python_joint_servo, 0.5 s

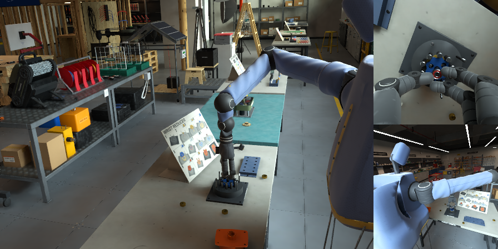R joints 100 53 -117 125 -71 -5 45, 595 -291 87, 0 1 -100, -41 91 1, 3, tips 0 -16 160, 15 20 161, -15 -1 156. Torso joints 773. Base. Camera 282 1134 871, 31 -89 -33, -95 -31 -5
arm.servo_j([1.752, 0.918, -2.039, 2.175, -1.236, -0.094, 0.791])
arm.gripper.move(0.003)
arm.move_thumb(0.000, -0.016, 0.160)
arm.move_index(0.015, 0.020, 0.161)
arm.move_middle(-0.015, -0.001, 0.156)
torso.move(0.773)
base.move(0.000, 0.000, 0.000)

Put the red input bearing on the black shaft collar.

arm.servo_j([1.744, 0.917, -2.040, 2.169, -1.230, -0.100, 0.786])
arm.gripper.move(0.000)
arm.move_thumb(0.000, -0.005, 0.154)
arm.move_index(0.015, 0.002, 0.152)
arm.move_middle(-0.015, -0.002, 0.155)
